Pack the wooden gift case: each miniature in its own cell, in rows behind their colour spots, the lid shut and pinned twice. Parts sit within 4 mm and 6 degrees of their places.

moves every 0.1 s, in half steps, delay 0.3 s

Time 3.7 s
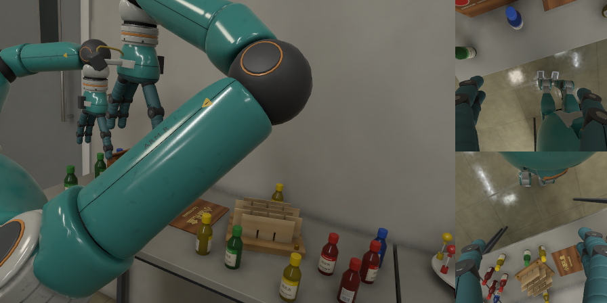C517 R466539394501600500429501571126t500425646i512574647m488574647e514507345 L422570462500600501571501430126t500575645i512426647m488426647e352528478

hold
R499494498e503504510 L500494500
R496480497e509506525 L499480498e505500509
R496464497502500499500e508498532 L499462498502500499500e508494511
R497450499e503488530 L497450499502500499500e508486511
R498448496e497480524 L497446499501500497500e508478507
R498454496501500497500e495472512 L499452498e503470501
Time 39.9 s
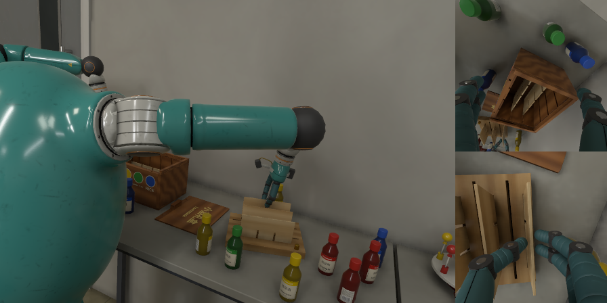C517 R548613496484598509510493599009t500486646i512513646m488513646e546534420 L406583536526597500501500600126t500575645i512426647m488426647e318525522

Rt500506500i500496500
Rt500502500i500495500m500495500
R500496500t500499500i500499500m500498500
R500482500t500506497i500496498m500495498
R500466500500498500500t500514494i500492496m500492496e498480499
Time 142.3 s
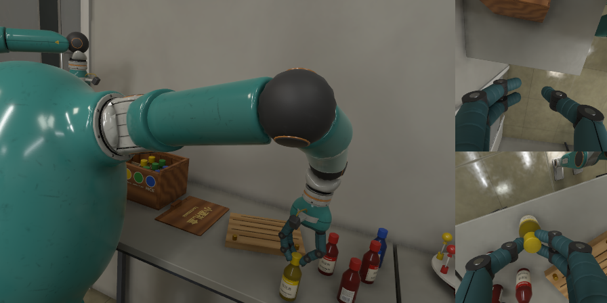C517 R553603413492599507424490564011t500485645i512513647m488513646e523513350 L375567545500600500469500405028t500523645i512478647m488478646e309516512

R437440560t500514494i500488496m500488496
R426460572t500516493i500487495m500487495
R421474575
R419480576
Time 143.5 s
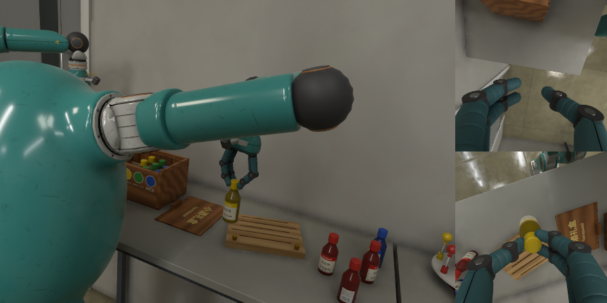C517 R512578451493600505423491563010t500485645i512513647m488513647e541512381 L375567545500600500469500405028t500523645i512478647m488478646e309516512

R417480576e496480625
R416484574
R416476574
R418480574
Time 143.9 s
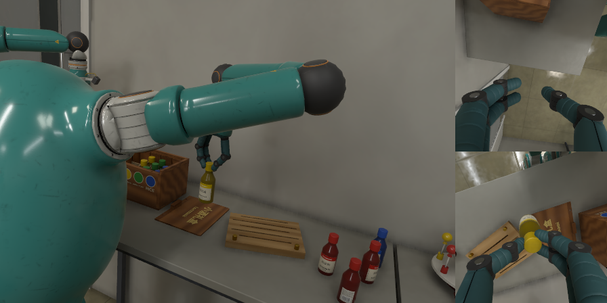C517 R495574467493600505423491564010t500485645i512513647m488513647e543509408 L375567545500600500469500405028t500523645i512478647m488478646e309516513

R418482574
R418480574e446482601
R418480574e440482593
R418480574e434484586
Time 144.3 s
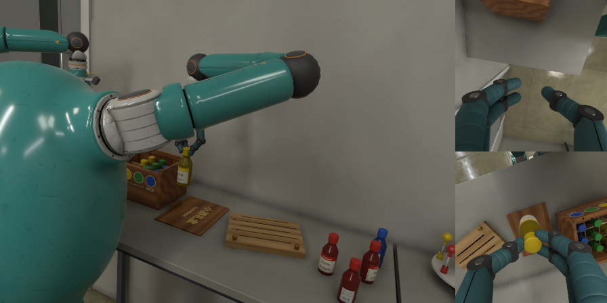C517 R477570483493600505423492564010t500485645i512513647m488513647e535506434 L375567545500600500469500405028t500523645i512478647m488478646e309516512

R420480571
R420482571
R420482573
R420480573e416494564
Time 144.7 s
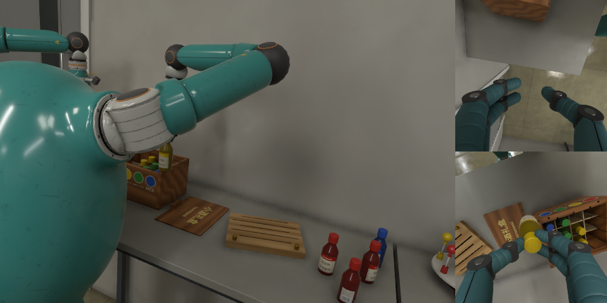C517 R460566499493600505423492564010t500485645i512513647m488513647e521503453 L375567545500600500469500405028t500523645i512478647m488478646e309516512

R422482571e414496556
R431500560e424506547
R446520547e439514535
R472534528
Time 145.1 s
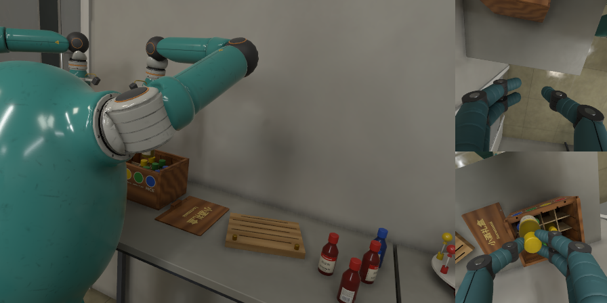C517 R443562515493600505423492564010t500485645i512513647m488513647e503502468 L375567545500600500469500405028t500523645i512478647m488478646e309516513

R490534511
R499524502
hold
hold
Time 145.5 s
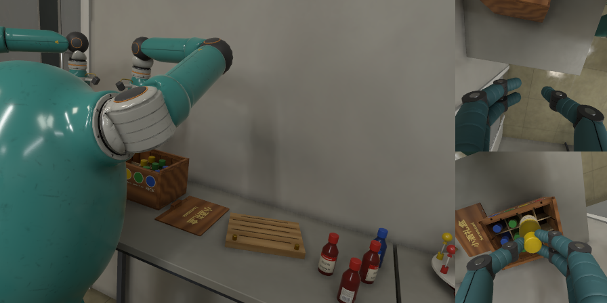C517 R433565523493600505423492563010t500485645i512513647m488513647e495505473 L375567545500600500469500405028t500523645i512478647m488478646e309516512

hold
R502514499
R504532501
R504548501
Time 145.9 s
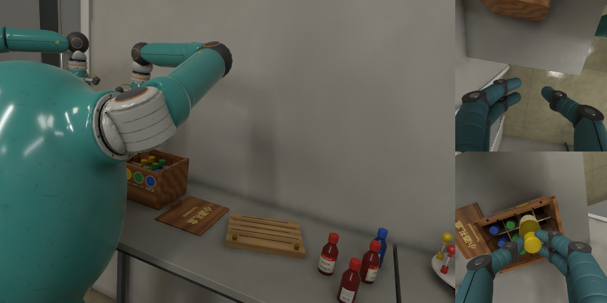C517 R433569523493600506423491563010t500485645i512513647m488513647e495507473 L375567545500600500469500405028t500523645i512478647m488478646e309516512

R500554500
R499560498
R499564498e501528510
R500576500e497532511
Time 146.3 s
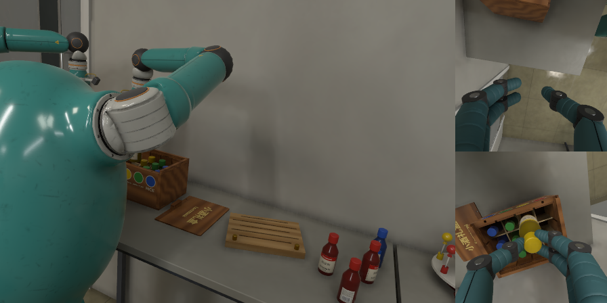C517 R434576523493600506423491563010t500485645i512513647m488513647e496512475 L375567545500600500469500405028t500523645i512478647m488478646e309516512

R498582501e497540511
R498572501e496538509
R500560500e498532507
R500542500
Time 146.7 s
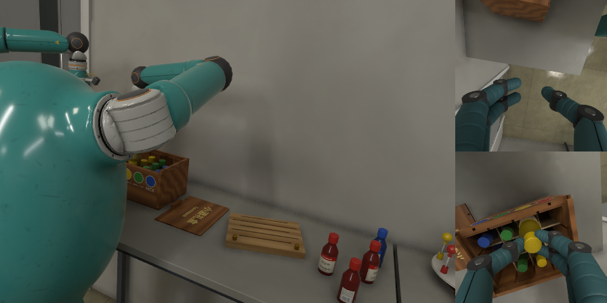C517 R434589523493600505423491564010t500485645i512513647m488513647e496517476 L375567545500600500469500405028t500523645i512478647m488478646e309516512

R502530499
R500514500
R499504498
hold
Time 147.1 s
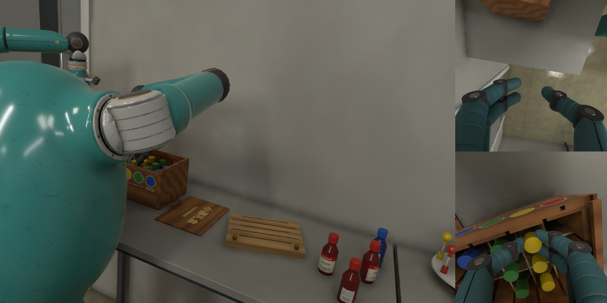C517 R433603523493600506423491564010t500485645i512513647m488513647e495525478 L375567545500600500469500405028t500523645i512478647m488478646e309516512

hold
R500502500t500511496i500490496m500490497
Rt500504499i500497499m500497499
Rt500499500i500501500m500501500
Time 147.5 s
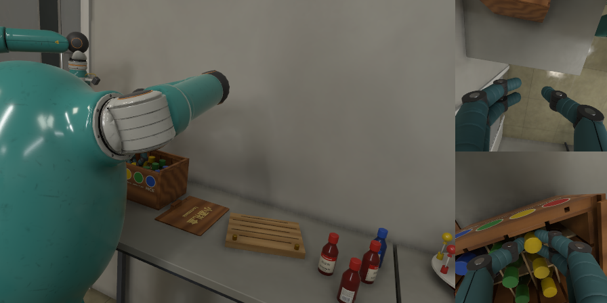C517 R433604523493600506423491564010t500485645i512513647m488513647e495525478 L375567545500600500469500405028t500523645i512478647m488478646e309516512

Rt500498500i500502500m500502500
Rt500497500i500503500m500503500
Rt500497500i500503500
Rm500502500
Rt500499500
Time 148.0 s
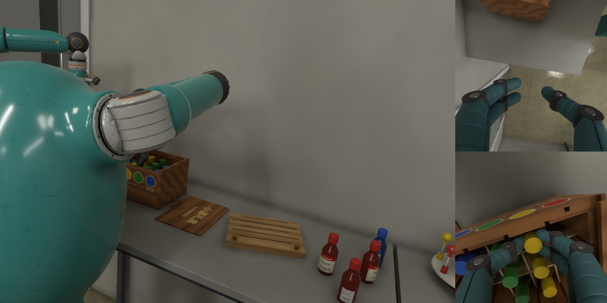C517 R433604523493600506423491564015t500483646i512515647m488516647e495525478 L375567545500600500469500405028t500523645i512478647m488478646e309516512

R500496500
R500478500
R506456498t500497500i500504500m500503500
R525436487500502500500t500496500i500505500m500504500
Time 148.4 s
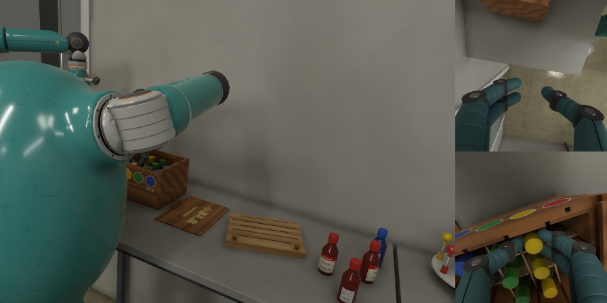C517 R433604523493600506423491564019t500481646i512517647m488518647e495525478 L375567545500600500469500405028t500523645i512478647m488478646e309516512

R547430475
R573446462500504500500e569458455
R591472453e581470445
R600490448498504501500e586482435
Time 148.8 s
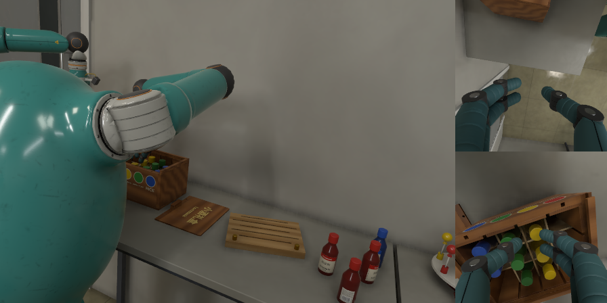C517 R438592520493600506424491564026t500478646i512521647m488521647e501518474 L375567545500600500469500405028t500523645i512478647m488478646e309516512

R600498446498506501500
R600500446500506500500
R600502446499506498500
R600500448e565494416
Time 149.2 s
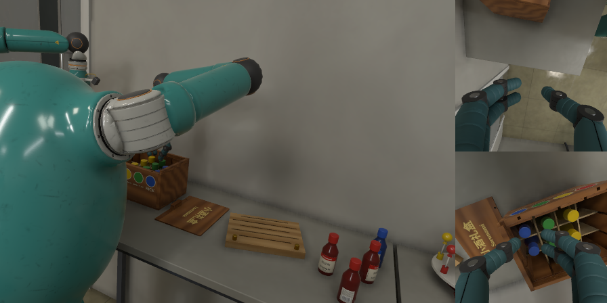C517 R459588510493600506426490567028t500477646i512522647m488522647e519513461 L375567545500600500469500405028t500523645i512478647m488478646e309516512

R600500446498504501500e559494410
R600500446498506501500e553498405
R601500446e546502403
R601500446499504498500e540504400
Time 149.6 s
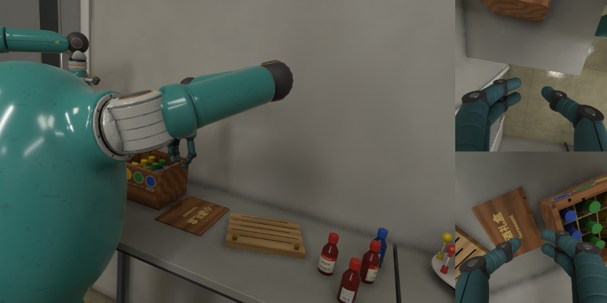C517 R480589498493600507429490569028t500477646i512522647m488522647e534513442 L375567545500600500469500405028t500523645i512478647m488478646e309516512

R601502446499506498500e530504403
R600500446500506500500e521498401
R600500446500506500500
R600498446
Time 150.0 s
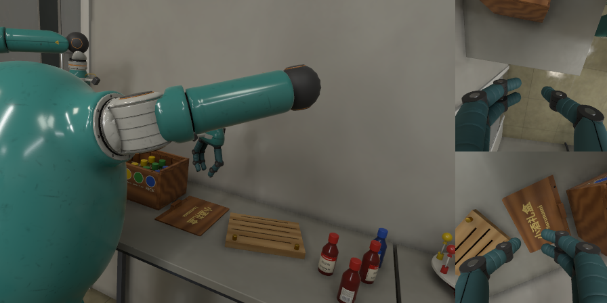C517 R501589487493600507431490572028t500477646i512522647m488522647e542513421 L375567545500600500469500405028t500523645i512478647m488478646e309516512

R601500444498504499500
R601500444498506501500
R601500446500506500500
R600500446499504498500
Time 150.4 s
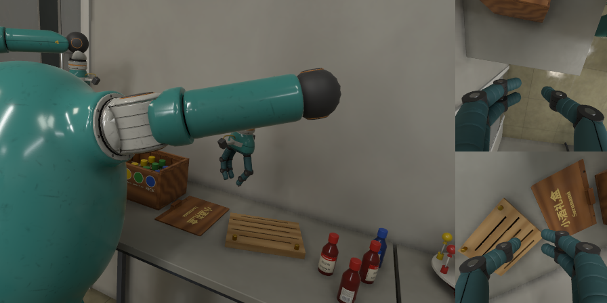C517 R520589476493599507433490574028t500477646i512522647m488522647e544514405 L375567545500600500469500405028t500523645i512478647m488478646e309516512

R600500446499504498500
R600500446500506500500
R599500444500506500500
R599500444499504498500
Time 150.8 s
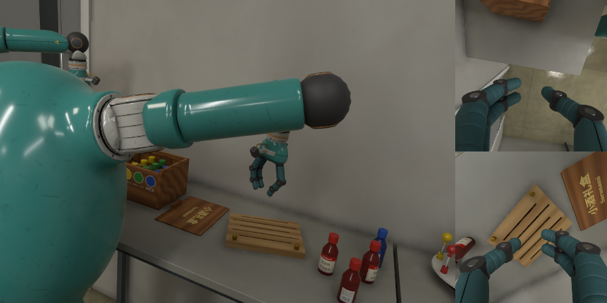C517 R541589465493600507436490576028t500477646i512522647m488522647e543515389 L375567545500600500469500405028t500523645i512478647m488478646e309516512

R597500445499504498500
R600500446500506500500
R596504447500506500500
R585518452
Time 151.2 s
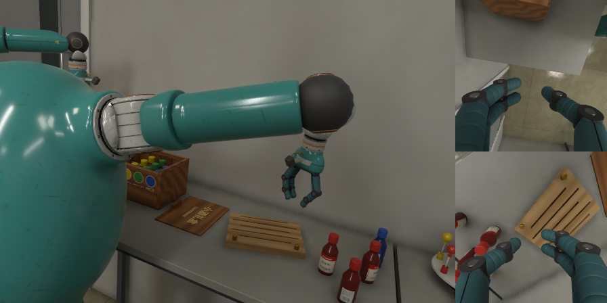C517 R562589453494599508439490579028t500477646i512522647m488522647e542515381 L375567545500600500469500405028t500523645i512478647m488478646e309516512

R567532463499502498500
R540540479
R516538491
R504524499
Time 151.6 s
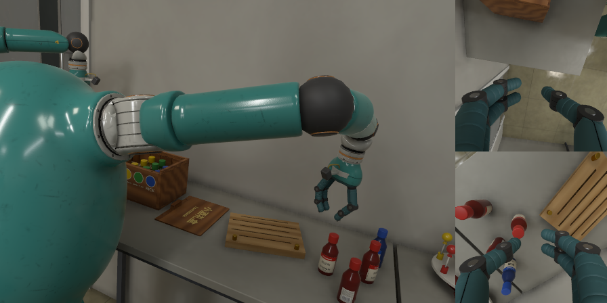C517 R582591443493599509442489581028t500477646i512522647m488522647e541516380 L375567545500600500469500405028t500523645i512478647m488478646e309516512

R500508500
hold
hold
R498514499
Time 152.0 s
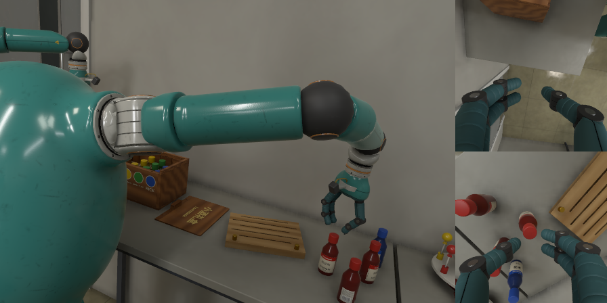C517 R585597441494599508442490581028t500477646i512522647m488522647e543518382 L375567545500600500469500405028t500523645i512478647m488478646e309516512

R497526497
R499530496
R499528498t500501499i500498499m500499499
R500526500t500505499i500495499m500495499
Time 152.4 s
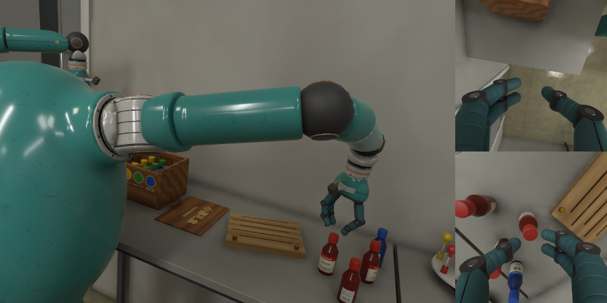C517 R585599441494599508442490581028t500477646i512522647m488522647e543518382 L375567545500600500469500405028t500523645i512478647m488478646e309516512

R500522500t500503500i500497500m500497500
R500512500t500505499i500496499m500496499
Rt500499500i500499500m500500501
Rt500499500i500501500m500501500
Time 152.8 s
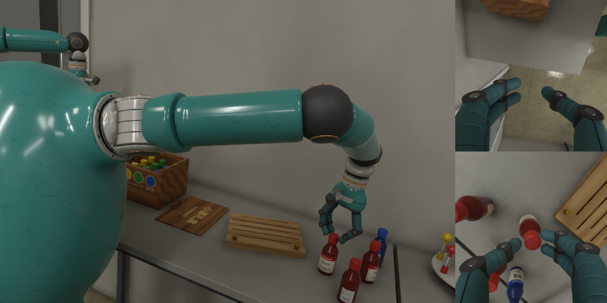C517 R585606440494599508442490581022t500480645i512519646m488519646e543519383 L375567545500600500469500405028t500523645i512478647m488478646e309516512

R500500500t500503501i500497501m500497501
Ri500496501m500495500
Ri500495500
Rt500505500i500494500m500494500
Rt500501500i500496500m500499500
